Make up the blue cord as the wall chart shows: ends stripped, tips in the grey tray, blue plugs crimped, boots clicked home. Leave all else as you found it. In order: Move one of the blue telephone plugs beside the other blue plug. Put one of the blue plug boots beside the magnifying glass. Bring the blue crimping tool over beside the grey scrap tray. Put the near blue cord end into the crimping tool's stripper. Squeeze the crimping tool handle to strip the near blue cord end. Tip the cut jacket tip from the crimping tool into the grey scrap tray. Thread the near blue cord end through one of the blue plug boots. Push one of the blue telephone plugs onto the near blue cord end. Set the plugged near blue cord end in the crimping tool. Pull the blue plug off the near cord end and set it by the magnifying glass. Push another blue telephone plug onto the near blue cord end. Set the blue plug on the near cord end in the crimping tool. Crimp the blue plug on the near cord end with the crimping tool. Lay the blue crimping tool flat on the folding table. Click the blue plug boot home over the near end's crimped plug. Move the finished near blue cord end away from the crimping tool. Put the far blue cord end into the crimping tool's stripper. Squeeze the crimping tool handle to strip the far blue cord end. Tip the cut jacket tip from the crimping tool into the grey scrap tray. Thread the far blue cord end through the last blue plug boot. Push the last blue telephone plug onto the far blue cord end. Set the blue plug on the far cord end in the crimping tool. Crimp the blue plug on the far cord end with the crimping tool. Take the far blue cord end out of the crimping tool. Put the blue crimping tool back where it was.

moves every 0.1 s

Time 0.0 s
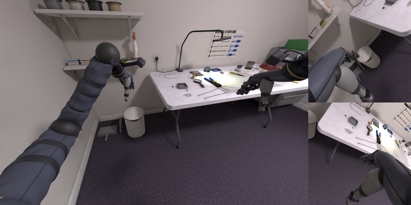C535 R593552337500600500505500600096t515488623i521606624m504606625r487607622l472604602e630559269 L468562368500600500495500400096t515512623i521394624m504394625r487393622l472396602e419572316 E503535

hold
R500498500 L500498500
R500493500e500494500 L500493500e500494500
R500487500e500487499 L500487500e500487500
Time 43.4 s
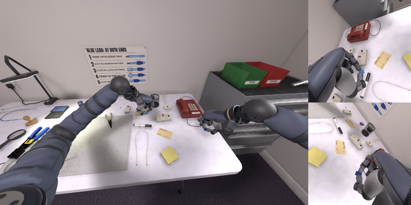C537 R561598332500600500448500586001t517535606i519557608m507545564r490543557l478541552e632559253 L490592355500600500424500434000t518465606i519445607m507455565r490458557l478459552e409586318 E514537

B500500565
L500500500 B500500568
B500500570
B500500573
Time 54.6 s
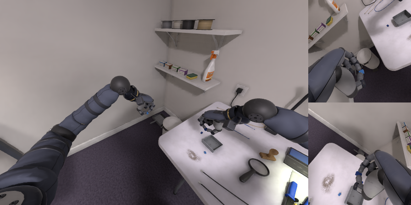C537 R562598332500600500449500586001t518535606i519556607m507545564r490543557l478541552e631559256 L490593355500600500424500435000t518465606i519444608m506455565r490458557l478459552e408586316 E514537

hold
hold
E493502
E470508
E438516
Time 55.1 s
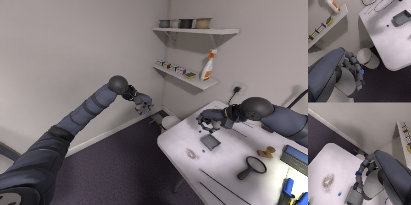C538 R558598334500600500446500584001t518535606i519556607m507545564r490543557l478541552e630559260 L486592355500600500426500432000t518465606i519444608m506455565r490458557l478459552e405586313 E512538

E408523
E394526
E399525
E423519
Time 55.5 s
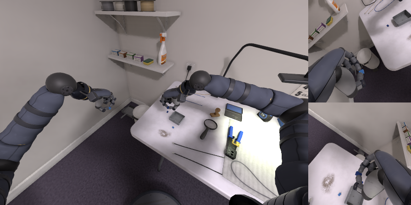C544 R512596350500600500417500556001t518535606i519556607m507545564r490543557l478541552e608557311 L438591340500600500459500409000t518465606i519444608m506455565r490458557l478459552e380584269 E489544

hold
hold
hold
hold
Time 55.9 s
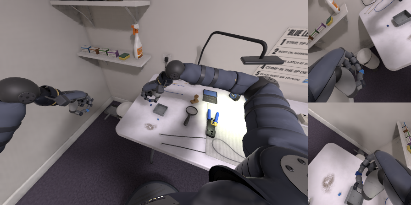C546 R494595351500600500409500542001t518535606i519556607m507545564r490543557l478541552e595557327 L422590330500600500474500403000t518465606i519444608m506455565r490458557l478459552e376583251 E480546

hold
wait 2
R514513506500498500500
R528526513500497500500
R535531515500496500500
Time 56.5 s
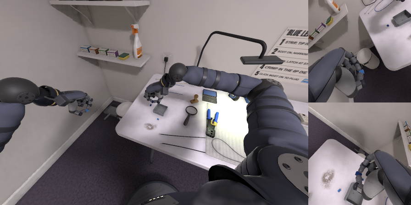C546 R500601354501600500408501540001t518535606i519556607m507545564r490543557l478541552e599559324 L422590330500600500474500403000t518465606i519444608m506455565r490458557l478459552e376583251 E480546

R535531515500496501500
R534531515500496501500
R533530515500496500500
R533530515500496500500
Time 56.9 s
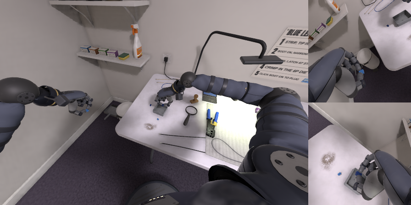C546 R515614360500600500406500534001t518535606i519556607m507545564r490543557l478541552e608562317 L422590330500600500474500403000t518465606i519444608m506455565r490458557l478459552e376583251 E480546

R534531516500497500500
R534531516500497500500
R533530515500496500500
R531531514501496500500
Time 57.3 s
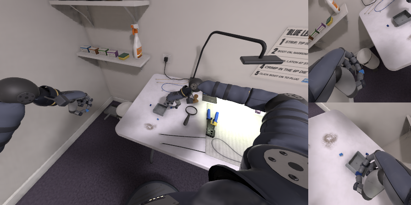C546 R529628367500600499404500529001t518534607i519556607m507545564r490543557l478541552e612564312 L422590330500600500474500403000t518465606i519444608m506455565r490458557l478459552e376583251 E480546

R528532512501496500500e501504498 Lt501496499i500504498
R519532508
R509528504
R503520500
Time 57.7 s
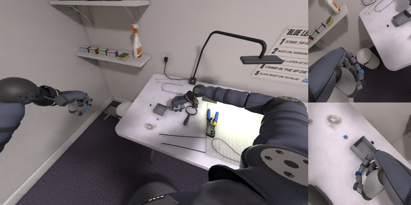C546 R538641371499600500403499526001t518534607i519556607m507545564r490543557l478541552e611567312 L422590330500600500474500403000t518465607i519445608m507455565r490458557l478459552e376583251 E480546

R501511500
R500507500
R500506500
hold
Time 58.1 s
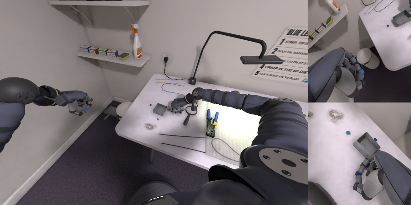C546 R538645371500600500403500526001t518534607i519556607m507545564r490543557l478541552e611569312 L422590330500600500474500403000t518465607i519445608m507455565r490458557l478459552e376583251 E480546

hold
hold
hold
Rt500503499i500497499
Rt500501500i500499500
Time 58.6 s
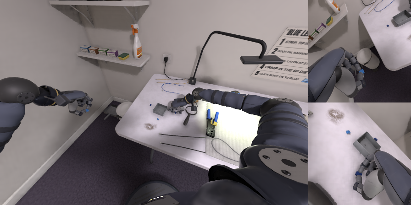C546 R538645371500600500403500526001t518534607i519556607m507545564r490543557l478541552e611569312 L422590330500600500474500403000t518465607i519445608m507455565r490458557l478459552e376583251 E480546

Rt500499500i500501500
Rt500498500i500502500
Rt500496501i500503499
Rt500495501i500504500
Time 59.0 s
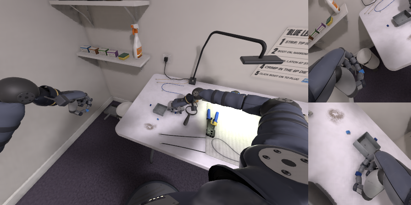C546 R538645371500600500403500526004t518532607i519559607m507545564r490543557l478541552e611569312 L422590330500600500474500403000t518465607i519445608m507455565r490458557l478459552e376583251 E480546

Rt500496500i499506500m500499504r500500503l500500502
Rm500499507r500500504l500499503
Rt500500499i499503500m500499507r500500504
Rm500500505r500498505l500500502
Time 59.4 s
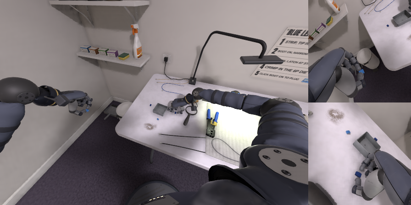C546 R538645371500600500403500526010t518528607i518564608m507543571r490542561l478540555e611569312 L422590330500600500474500403000t518465607i519445608m507455565r490458557l478459552e376583251 E480546

Rm500500503l500500502
Rr500499503
Rr500500502l501500502
hold
hold
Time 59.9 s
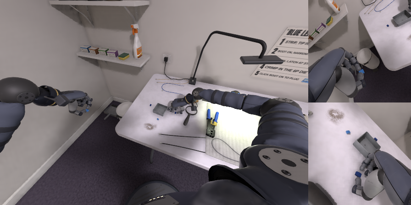C546 R538645371500600500403500526010t518529607i518565608m507543574r490541566l479540558e611569312 L422590330500600500474500403000t518465607i519445608m507455565r490458557l478459552e376583251 E480546

R500493500l500500501
R500483500
R500472500l500499501
R500468499
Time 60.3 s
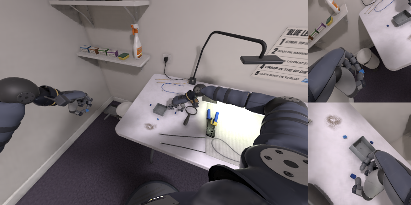C546 R538637371500600500403500526010t518529607i518565608m507543574r490541566l478539559e612567311 L422590330500600500474500403000t518465607i519445608m507455565r490458557l478459552e376583251 E480546

R500478500
R500492500
Rl501500500
hold
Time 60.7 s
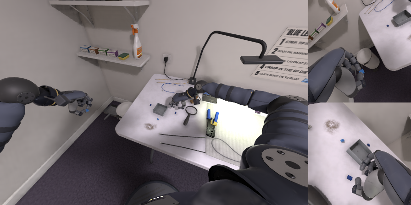C546 R538633371500600500403500526010t518529607i518565608m507543574r490541566l479539559e613565310 L422590330500600500474500403000t518465607i519445608m507455565r490458557l478459552e376583251 E480546

R500499500 L502501501500501500500
R500491499 L513505508500505500500
R500483500 L524509516500510500500
R502481500 L530511519500512500500
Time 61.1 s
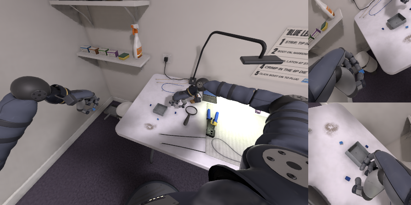C546 R538628371500600500403500526010t518529607i518565608m507543574r490541566l479539559e614564310 L429593335500600500464500407000t518465607i519445608m507455565r490458557l478459552e379585255 E480546

R503483499 L532512519500512500500
R506484497 L533511517501512500500
R510486496499501500500 L534511516501513500500
R516489493499502500500 L534511515500513500500
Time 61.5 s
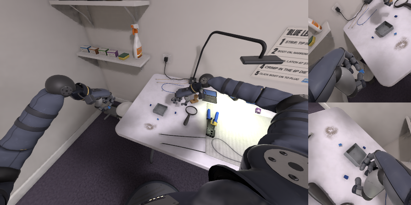C546 R542622370500600500404500527010t518529607i518565608m507543574r490541566l479539559e616561308 L443598342500600500447500415000t518465607i519445608m507455565r490458557l478459552e387587265 E480546

R523492490500503500500 L535511514500512500500
R528495488500503500500 L536511513501512500500
R530497487500503500500 L537511511501512500500
R531498486500503500500 L538511510500512500500
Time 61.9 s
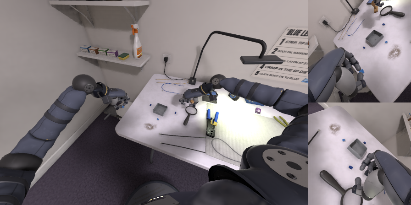C546 R554620364500600500405500531010t518529607i518565608m507543574r490541566l479539559e622557299 L459603348500600500433500426000t518465607i519445608m507455565r490458557l478459552e396589274 E480546

R531498487500503500500 L538512509500512500500
R531498487500504500500 L539512508501512499500
R531498487499504500500 L539511507501512499500
R532498486499503500500 L539511505500513500500
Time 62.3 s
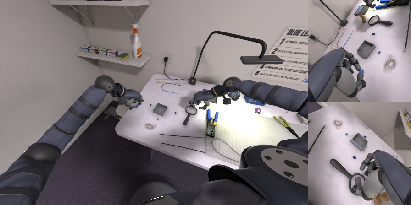C546 R568619359500600500407500536010t518529607i518565608m507543574r490541566l479539559e628551288 L476608351500600500420500440000t518465607i519445608m507455565r490458557l478459552e407590282 E480546

R532498486500503500500 L540511504500513500500
R531498487500503500500 L541512502500512500500
R530498487500503500500e506491477 L541511501501512500500
R531498487500503500500e505493477 L541511500501512500500
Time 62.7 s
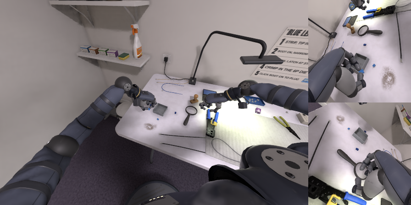C546 R581618353500600500409499541010t518529607i518565608m507543574r490541566l479539559e631546277 L494613352500600500410500457000t518465607i519445608m507455565r490458557l478459552e420590288 E480546

R531497487500504500500 L542511498500512500500e526493512
R531498487499504499500 L543511496500512499500e521484514
R529498488499503499500 L542511496501512499500e519479514
R518499493 L538514495501512500500e521481512
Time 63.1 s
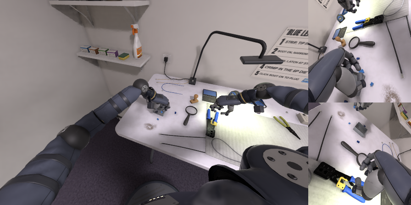C546 R594617348500600500411500545010t518529607i518565608m507543574r490541566l479539559e632542268 L513618351500600500403500474000t518465607i519445608m507455565r490458557l478459552e431583294 E480546

L534517495500511500500e522485509
R500500500500500500500 L523522496500507499500e515490506
L512526498e506494503
L504530499e503501500
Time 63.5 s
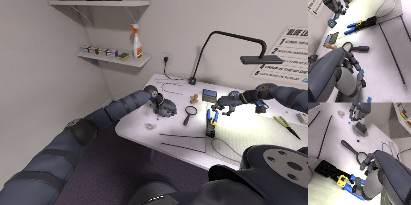C546 R595617348500600500411500545010t518529607i518565608m507543574r490541566l479539559e632542267 L522629349500600500402500483000t518465607i519445608m507455565r490458557l478459552e437578296 E480546

L500532499t499496498e504509498
L499533500
L500531500500500500500
L500521500
